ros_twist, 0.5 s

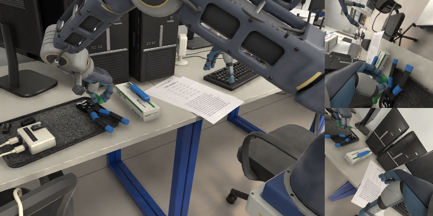R 622 -1 933, 0 0 -100, 100 0 0, 81, tips 13 -10 103, 18 89 104, 3 90 105, -11 90 102. L 776 307 854, 29 1 -96, -4 100 0, 11, tips 13 -29 103, 20 -53 105, 5 -52 105, -8 -36 47. Camera 104 581 1256, 69 -51 -51, -57 -82 6

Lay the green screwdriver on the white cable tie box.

right_twist: {linear: {x: 0.000, y: 0.000, z: 0.000}, angular: {x: 0.00, y: 0.00, z: 0.00}}
right_gripper: {position: 0.081}
right_thumb: {thumb_x: 0.000, thumb_y: 0.000, thumb_z: 0.000}
right_index: {index_x: 0.000, index_y: 0.000, index_z: 0.000}
right_middle: {middle_x: 0.000, middle_y: 0.000, middle_z: 0.000}
right_ring: {ring_x: 0.000, ring_y: 0.000, ring_z: 0.000}
left_twist: {linear: {x: -0.018, y: -0.218, z: 0.002}, angular: {x: -0.01, y: -0.05, z: -0.12}}
left_gripper: {position: 0.000}
left_thumb: {thumb_x: 0.000, thumb_y: 0.000, thumb_z: 0.000}
left_index: {index_x: 0.000, index_y: 0.000, index_z: 0.000}
left_middle: {middle_x: 0.000, middle_y: 0.000, middle_z: 0.000}
left_ring: {ring_x: 0.000, ring_y: 0.000, ring_z: 0.000}
